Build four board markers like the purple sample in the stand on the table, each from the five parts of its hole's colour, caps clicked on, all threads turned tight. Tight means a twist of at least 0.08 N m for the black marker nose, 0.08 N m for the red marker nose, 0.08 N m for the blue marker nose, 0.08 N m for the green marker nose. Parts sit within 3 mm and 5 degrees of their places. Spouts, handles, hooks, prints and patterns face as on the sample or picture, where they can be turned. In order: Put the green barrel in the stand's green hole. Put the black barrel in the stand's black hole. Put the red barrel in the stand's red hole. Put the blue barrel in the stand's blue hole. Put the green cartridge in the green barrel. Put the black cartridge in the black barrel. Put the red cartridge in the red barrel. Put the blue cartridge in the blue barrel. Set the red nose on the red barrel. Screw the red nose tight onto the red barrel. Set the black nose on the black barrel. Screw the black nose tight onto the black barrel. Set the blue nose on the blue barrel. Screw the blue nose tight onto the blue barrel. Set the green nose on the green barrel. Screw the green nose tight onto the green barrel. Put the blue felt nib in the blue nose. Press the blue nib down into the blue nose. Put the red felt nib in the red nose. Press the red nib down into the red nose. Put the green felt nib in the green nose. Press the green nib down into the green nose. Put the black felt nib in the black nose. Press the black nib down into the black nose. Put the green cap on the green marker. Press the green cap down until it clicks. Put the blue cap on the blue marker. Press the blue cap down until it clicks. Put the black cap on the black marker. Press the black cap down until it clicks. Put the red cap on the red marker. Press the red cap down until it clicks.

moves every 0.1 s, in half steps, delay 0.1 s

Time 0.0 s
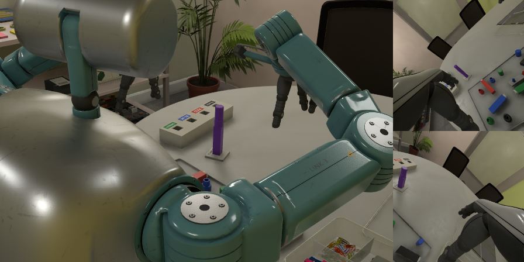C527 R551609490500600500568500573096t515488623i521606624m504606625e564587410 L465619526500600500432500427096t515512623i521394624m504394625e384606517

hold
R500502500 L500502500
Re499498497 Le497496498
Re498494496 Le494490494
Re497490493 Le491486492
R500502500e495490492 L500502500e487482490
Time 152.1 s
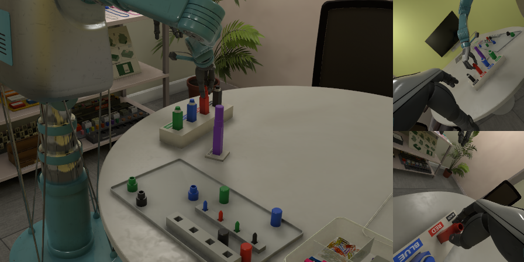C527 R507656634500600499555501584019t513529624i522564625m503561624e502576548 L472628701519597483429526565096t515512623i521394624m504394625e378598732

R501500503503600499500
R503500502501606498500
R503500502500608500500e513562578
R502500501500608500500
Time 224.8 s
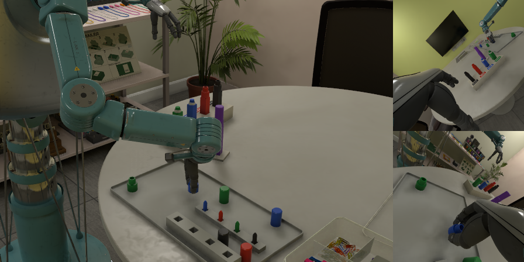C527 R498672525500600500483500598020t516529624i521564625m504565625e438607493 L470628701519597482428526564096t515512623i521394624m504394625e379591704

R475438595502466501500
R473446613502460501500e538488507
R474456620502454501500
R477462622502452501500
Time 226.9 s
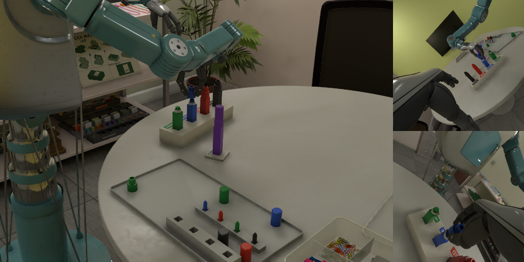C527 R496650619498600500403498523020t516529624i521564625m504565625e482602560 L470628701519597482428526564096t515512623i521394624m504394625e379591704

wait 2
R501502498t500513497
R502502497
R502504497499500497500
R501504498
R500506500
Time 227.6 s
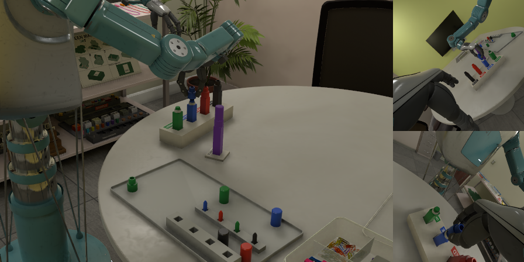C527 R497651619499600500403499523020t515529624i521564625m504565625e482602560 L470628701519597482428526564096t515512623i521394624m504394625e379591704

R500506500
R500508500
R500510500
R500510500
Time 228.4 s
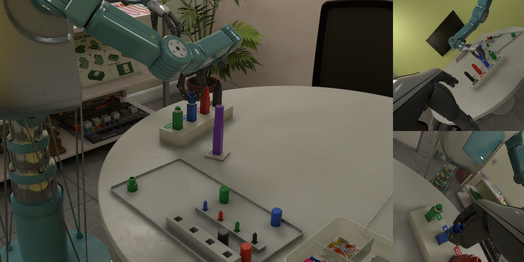C527 R497654619499600500403499523020t515529624i521564625m504565625e481603561 L470628701519597482428526564096t515512623i521394624m504394625e379591704

R500500500
hold
hold
hold
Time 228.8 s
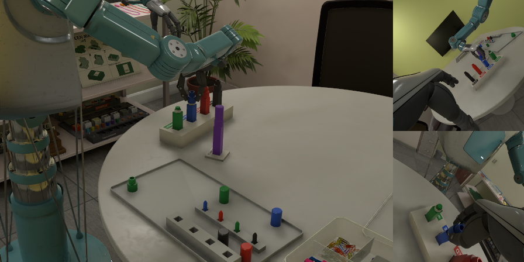C527 R496654619499600500403499523020t515529624i521564625m504565625e481603560 L470628701519597482428526564096t515512623i521394624m504394625e379591704

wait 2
R500500500500522500500
R500500500500548500500t500514496i500491498
R498502499500574500500
R498502499500592500500
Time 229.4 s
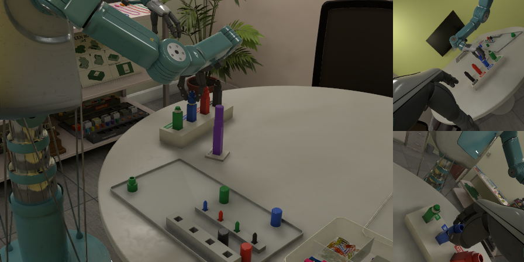C527 R496654619499600500411500545020t515529624i521564625m504565625e479607552 L470628701519597482428526564096t515512623i521394624m504394625e379591704

R498502499502600501500
R499502502502602501500
R499502502500602500500
R499502502500602500500
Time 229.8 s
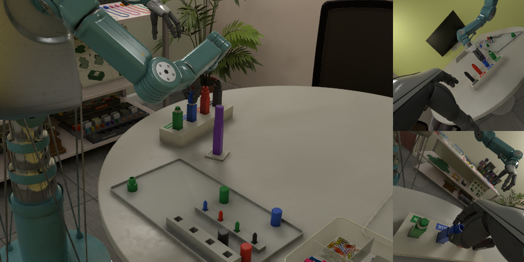C527 R496654619499600500472500596020t514529624i522564625m504565625e472613535 L470628701519597482428526564096t515512623i521394624m504394625e379591704

R499502502500602500500
R499502502500602500500e446542485
R498502503500602500500
R499502502500602500500
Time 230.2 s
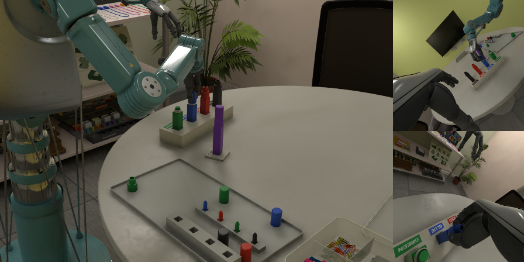C527 R496655619499600500536500593020t514529624i522564625m504565625e462621531 L470628701519597482428526564096t515512623i521394624m504394625e379591704

R501502503500602500500
R502502501498604499500
R501502503498604499500
R501502503498600499500
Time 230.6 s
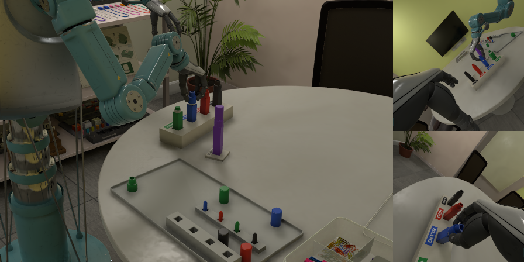C527 R496655620500600501590500543020t514529624i522564625m504565625e449631546 L470628701519597482428526564096t515512623i521394624m504394625e379591704

R499502502497584501500t502514496i499491497
R499500502497566501500
R499500502498538499500
hold
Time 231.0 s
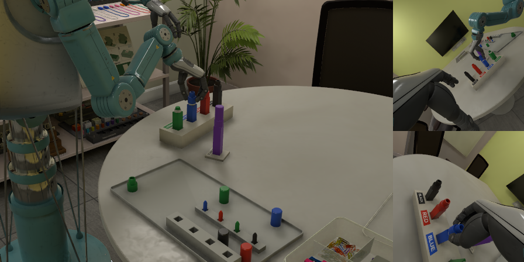C527 R496655620500600501599500488020t515529624i521564625m504565625e443632560 L470628701519597482428526564096t515512623i521394624m504394625e379591704

hold
hold
R500500500499496502500t501507498i500496499m500497499
R500500500499492502500t499500500i500499500m500499500
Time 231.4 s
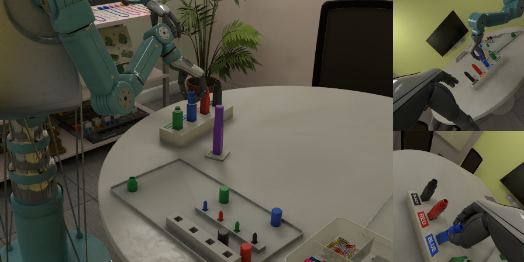C527 R496655620501600500599499486020t515529624i521564625m504565625e443632560 L470628701519597482428526564096t515512623i521394624m504394625e379591704

R500500500500484500500t500499500i500501500m500501500
R498502499500474500500t500499500i500502500m500502500
R498502499500456500500t500499500i500502500m500503500
R500500500500434500500t500498500i500503500m500503500
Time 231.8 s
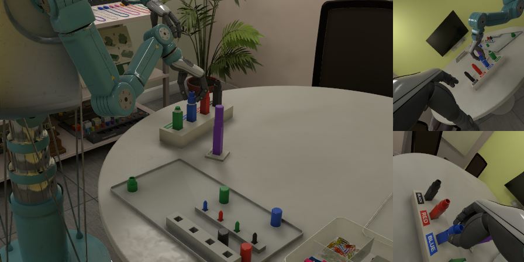C527 R496655620500600500600500507025t515527625i521566626m504567625e445632554 L470628701519597482428526564096t515512623i521394624m504394625e379591704

R501500498500410500500t500494500i500506500m500505500e543482411
R499500497502396501500
R498500499502388501500
R498500499502386501500
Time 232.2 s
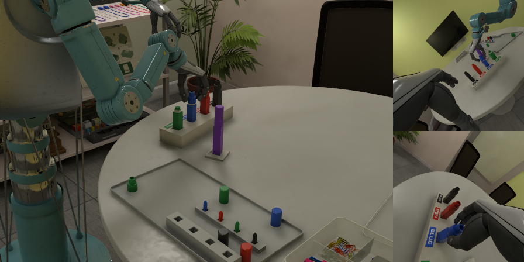C527 R496655620500600500577500564035t515522625i521572626m504571625e456626536 L470628701519597482428526564096t515512623i521394624m504394625e379591704

R500498500502386501500
R503498499502388501500
R504498498501388503500e562452514
R503498499501388503500
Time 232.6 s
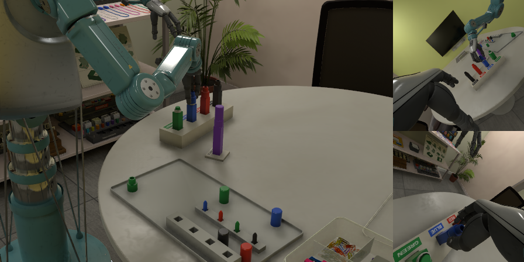C527 R496655619500600500505500600036t515521625i521572626m504572625e470614531 L470628701519597482428526564096t515512623i521394624m504394625e379591704

R502498501502386501500
R502500501502386501500
R500500500502386501500
R500498500500386500500
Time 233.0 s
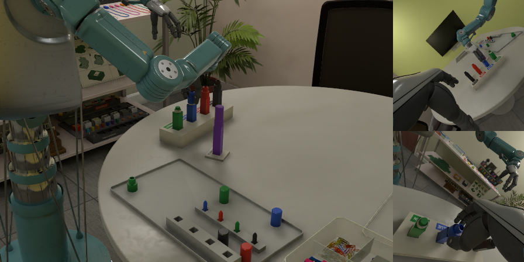C527 R496655619499600500429499571036t515521625i521572626m504572625e479607548 L470628701519597483428526564096t515512623i521394624m504394625e379591704

R502498501501386498500
R502500501501386498500e514450604
R500500500498388499500e513440594
R502500501499388497500e508434582
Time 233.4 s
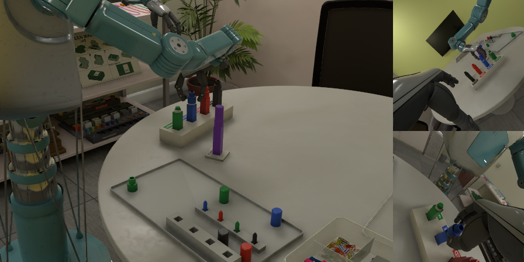C527 R496655619499600501400499495036t515521625i521572626m504572625e483597569 L470628701519597483428526564096t515512623i521394624m504394625e379591704

R503500499501388498500e503444568
R503500499501390498500e502452550
R501502498498408499500e504462533
R500502500500430500500
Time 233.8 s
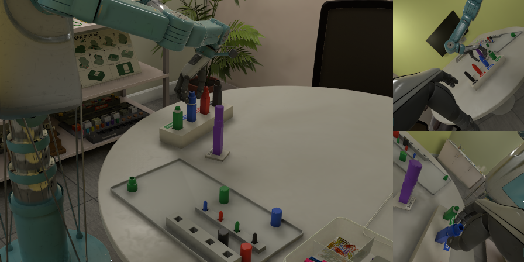C527 R497655619500600501435500424036t515521625i521572626m504572625e484586580 L470628701519597482428526564096t515512623i521394624m504394625e379591704

R500502500500462500500
Re501492503
R500500500500498500500
hold
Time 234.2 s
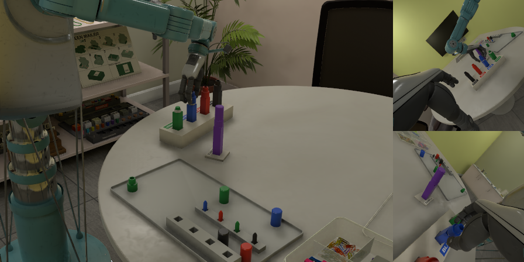C527 R497655619500600500455500411036t515521625i521572626m504572625e484584581 L470628701519597482428526564096t515512623i521394624m504394625e379591704

hold
R500500500500504500500t501505500i500496500m500497500
R500500500500510500500t501507500i500494500m500495500
R500500500500522500500i500494500m500495500
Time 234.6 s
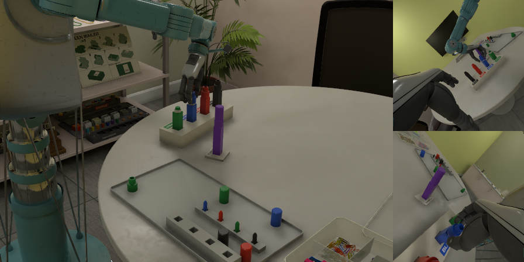C527 R497655619499600500453500412032t515524625i521570626m504570626e484585581 L470628701519597482428526564096t515512623i521394624m504394625e379591704

R498502499500536500500t500506500i500494500m500494500
R499500497500558500500t500505500i500494500m500494500
R501500498500580500500t500500499i500499500m500494500
R501502498500596500500t501504499i499497499m500499499
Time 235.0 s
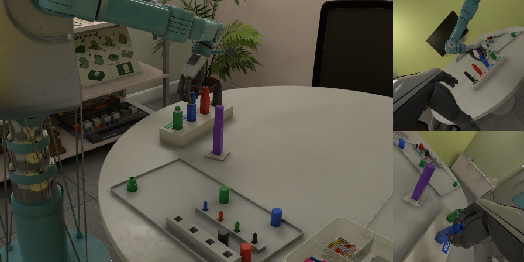C527 R497655619500600500426500432022t515527625i522565626m504564626e485586578 L470628701519597482428526564096t515512623i521394624m504394625e379591704

R498502499500604500500t501510498i499494498m500499499e521510435
R498500499499608502500t501515496i499491497m501497498
R500500500499610502500t502517495i499489497m501496498
R500500500500610500500
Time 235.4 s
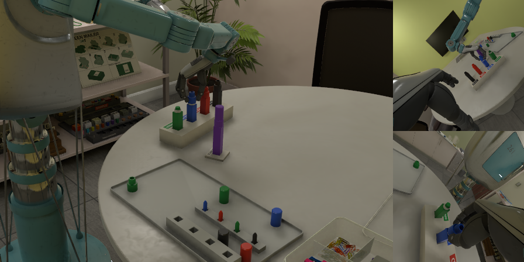C527 R496655619500600500400500503020t514529624i521564626m504564625e488589561 L470628701519597482428526564096t515512623i521394624m504394625e379591704

R498500499500610500500m500495498e505504384
R497500501502608501500t502515496
R497500501502606501500
R497500501500598500500
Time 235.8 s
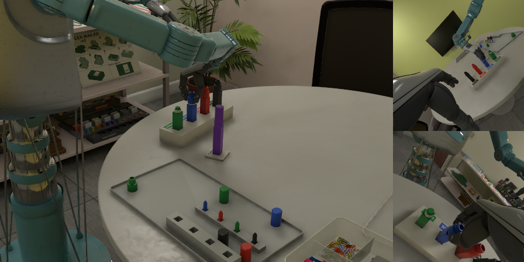C527 R496655619500600499433500574020t515529624i521564626m504564625e488589538 L470628701519597482428526564096t515512623i521394624m504394625e379591704

R500500500501588498500e494480438
R500500500501582498500
R497500501500578500500
R496500502501576503500
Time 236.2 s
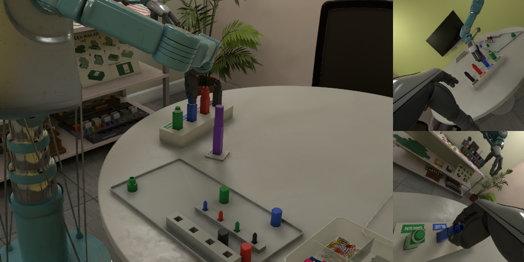C527 R496655619500600499491501600020t515529624i521564626m504564625e487586528 L470628701519597482428526564096t515512623i521394624m504394625e379590704

R497500501502578501500
R500500500500582500500
R502500501500588500500
R502500504500598500500
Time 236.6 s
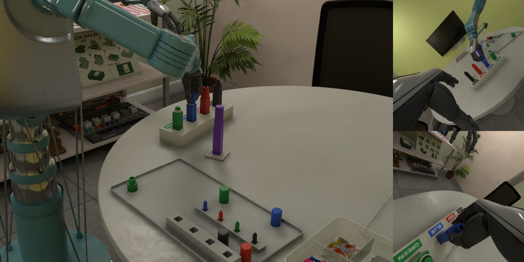C527 R496655619499600500547501588020t515529624i521564626m504564625e484592527 L470628701519597482428526564096t515512623i521394624m504394625e379590704

R503500502498606499500
R502500501498610499500
R502500501498610499500
R500500500498596499500
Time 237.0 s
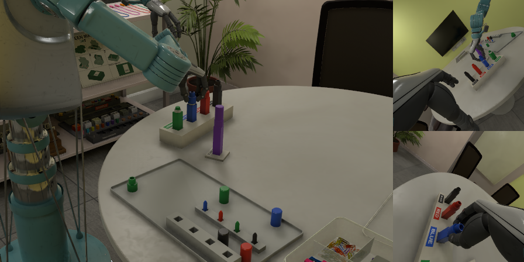C527 R496655620499600501595501531020t515529624i521564626m504564625e480605540 L470628701519597482428526564096t515512623i521394624m504394625e379590704

R500500500498574499500
R498502499497544501500
R498502499
hold
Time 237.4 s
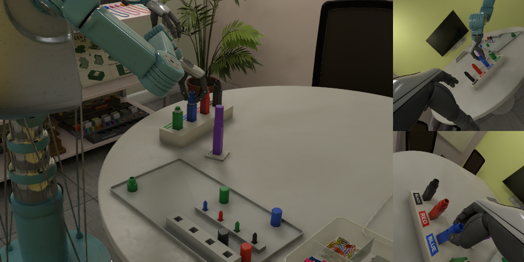C527 R496655620499600501599501486020t515529624i521564626m504564625e477610550 L470628701519597482428526564096t515512623i521394624m504394625e379590704

hold
R500500500500496500500t501512497i500491497m500496499
R500500500500492500500t500505499i500497499m500499500
R500500500500484500500t500499500i500501500m500501500e510490487
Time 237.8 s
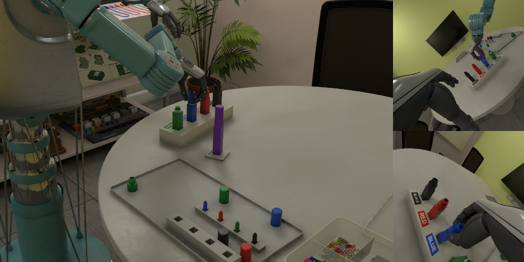C527 R497655620500600500599500488020t515529624i521564626m504564625e477610549 L470628701519597482428526564096t515512623i521394624m504394625e379590704

R500500500500476500500t500499500m500501500
R498500499500456500500t500498500i500502500m500502500
R498500499500434500500t500498500i500502500m500503500
R498500499500412500500t500495500i500505500m500505500
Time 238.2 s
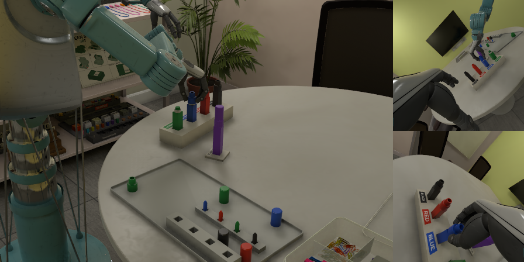C527 R496655620500600500598500520026t515526625i521567626m504566625e480606541 L470628701519597482428526564096t515512623i521394624m504394625e379591704

R500500500500396500500t500495500i500506500m500506500e520440421
R500498500502388501500i500504500
R499500497501390503500
R499500497502402501500e523438474
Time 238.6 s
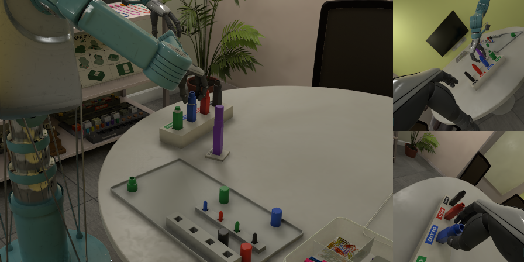C527 R496655620500600499563501578035t515522625i521572626m504572625e483594527 L470628701519597482428526564096t515512623i521394624m504394625e379590704

R500498500502416501500e529432499
R502498501502424501500e530434516
R504498500502430501500
R505500499500434500500
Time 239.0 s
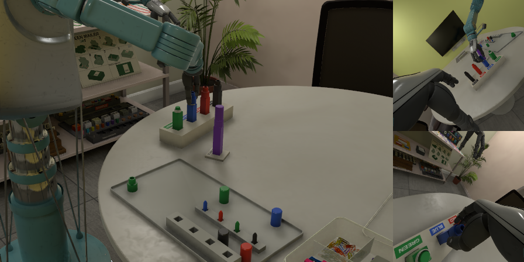C527 R496655619500600500506500600036t515521625i521572626m504572626e489581529 L470628701519597482428526564096t515512623i521394624m504394625e379591704

R503500499500432500500
R500500500500424500500
R497498501502412501500e507514558
R497498501501400503500
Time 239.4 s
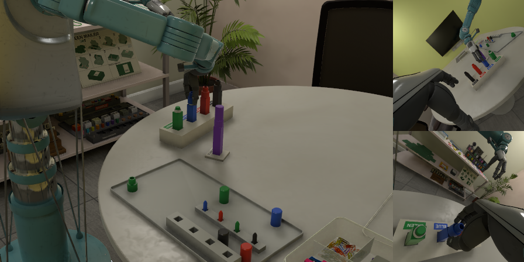C527 R497655619500600500455501589036t515521625i521572626m504572625e490583537 L470628701519597483428526564096t515512623i521394624m504394625e379591704

R500498500502394501500
R500500500500390500500
R502500501501388498500e495498616
R502500501499386497500
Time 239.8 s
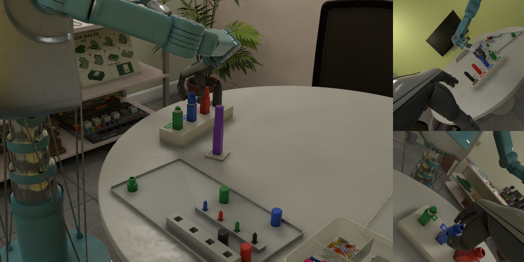C527 R496655619499600501405499531036t515521625i521572626m504572625e490585559 L470628701519597482428526564096t515512623i521394624m504394625e379591704

R502500501499386497500
R500500500498388499500
R503500499499388497500e477486575
R503500499499396497500
